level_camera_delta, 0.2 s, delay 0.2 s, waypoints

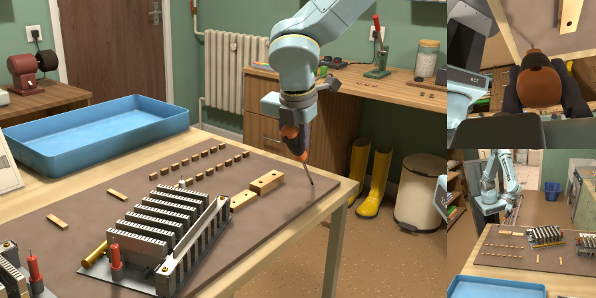R 156 326 799, 17 97 19, -75 1 66, 32. Base. Camera 476, 0 40 92, 100 -1 0

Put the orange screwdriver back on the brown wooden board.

R474537473500501501498 B500500500
